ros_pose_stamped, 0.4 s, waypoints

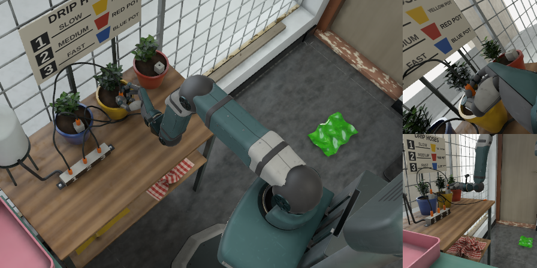R 697 -133 147, 91 38 -15, 38 -92 4, 0, tips 19 36 105, 19 57 108, 5 40 64. Camera 143 500 1487, 16 -45 -88, -84 -54 12
pose: {position: {x: 0.6966, y: -0.1327, z: 0.1467}, orientation: {x: -0.741, y: -0.161, z: -0.642, w: 0.113}}
gripper: {position: 0.0000}
thumb: {thumb_x: 0.0188, thumb_y: 0.0359, thumb_z: 0.1046}
index: {index_x: 0.0190, index_y: 0.0572, index_z: 0.1079}
middle: {middle_x: 0.0054, middle_y: 0.0404, middle_z: 0.0642}

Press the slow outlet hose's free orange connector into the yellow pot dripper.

pose: {position: {x: 0.6963, y: -0.1320, z: 0.1330}, orientation: {x: -0.743, y: -0.159, z: -0.640, w: 0.114}}
thumb: {thumb_x: 0.0213, thumb_y: 0.0565, thumb_z: 0.0916}
index: {index_x: 0.0219, index_y: 0.0414, index_z: 0.0985}
middle: {middle_x: 0.0054, middle_y: 0.0403, middle_z: 0.0642}
